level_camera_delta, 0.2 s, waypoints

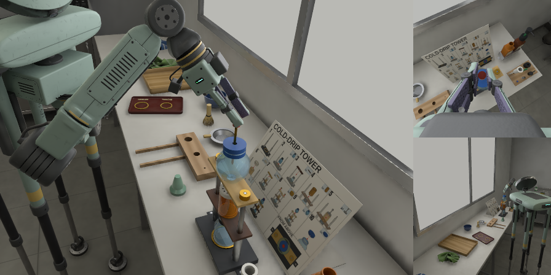R 77 359 599, 61 79 -8, -16 2 -99, 16. Base. Camera 785, 2 57 82, 100 -4 0

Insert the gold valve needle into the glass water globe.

R500519499500500500493 B500500500
